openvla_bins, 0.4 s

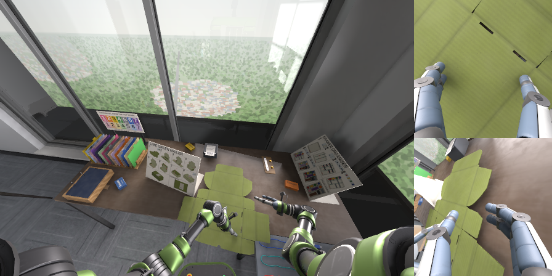R 362 393 893, -54 -2 84, 81 24 53, 52, tips 0 -56 152, 12 13 147, -12 13 147. L 138 508 846, 37 44 82, 38 73 -56, 126, tips 0 77 145, 12 -74 147, -12 -74 147. Base. Camera 973, 0 -73 -69

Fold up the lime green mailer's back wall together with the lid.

128 128 128 128 128 128 103 128 128 128 128 128 128 128 128 128 128 128 121 179 132 123 255 128 127 128 128 128 128 128 128 128 128 128 128
